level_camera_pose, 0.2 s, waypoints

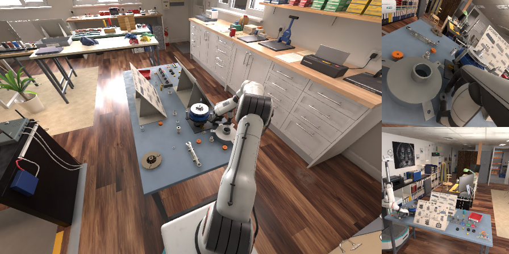R 198 691 710, 0 100 0, -100 0 -8, 13, tips 24 42 154, 25 92 156, 9 61 105, -14 58 93, -31 56 85. Base. Head -22 45. Camera 689, 0 71 71, 100 0 0
R550673428500600500400500492013t500500500i500500500m500500500r500500500l500500500 B500500500 E500500

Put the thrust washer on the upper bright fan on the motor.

R550673428500600500400500492010t500502500i500496500l501500500
